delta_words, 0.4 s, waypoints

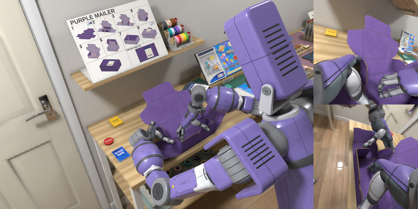R 77 900 1018, 35 93 -7, -93 35 3, 96, tips 16 -24 117, 21 116 120, 4 118 118, -13 118 115. L -59 893 1023, 77 59 24, 44 -22 -87, 96, tips 15 32 111, 20 -125 111, 4 -126 113, -12 -126 108. Base. Camera 1736, -7 56 82, 99 12 0

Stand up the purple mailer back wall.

R right 3 down 6 near 1 tipnear 1 tipright 2 close 1t498501500i500504497m501498502r500500500 L right 30 up 18 near 22 tipnear 6 ccw 5 tipright 2t500501500i501501502m500499499r500500500 B500500500
